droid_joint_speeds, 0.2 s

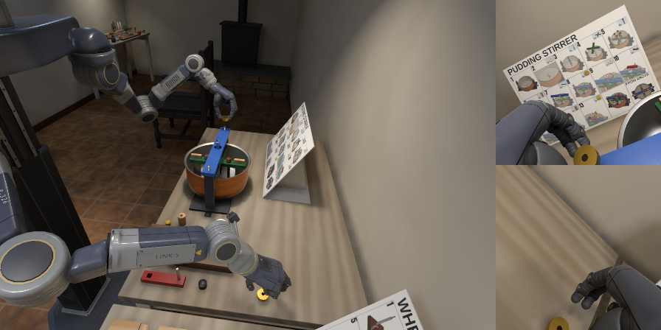R joints 29 66 -89 53 56 -41 23, 675 -175 57, 0 0 -100, 98 19 0, 52, tips 15 13 124, 24 80 126, 6 81 125, -10 40 66, -21 39 59. L joints 82 47 -47 102 56 -89 1, 449 435 243, 8 -17 -98, -99 -15 -6, 23, tips 15 -25 125, 24 -64 126, 6 -62 124, -10 -43 56, -22 -42 51. Torso joints 631. Base. Camera 634 -543 696, -6 82 -57, 99 12 7

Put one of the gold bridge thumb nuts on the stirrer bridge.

[0.00, 0.00, 0.00, 0.00, 0.00, 0.00, 0.00, 0.46, 0.000, 0.000, 0.000, 0.000, 0.000, 0.000, 0.000, 0.000, 0.000, 0.000, 0.000, 0.000, 0.000, 0.000, 0.000, 0.00, -0.01, 0.00, 0.02, -0.01, -0.01, 0.01, 0.92, 0.000, 0.000, 0.000, 0.000, 0.000, 0.000, 0.000, 0.000, 0.000, 0.000, 0.000, 0.000, 0.000, 0.000, 0.000, 0.000, 0.000, 0.000, 0.00]
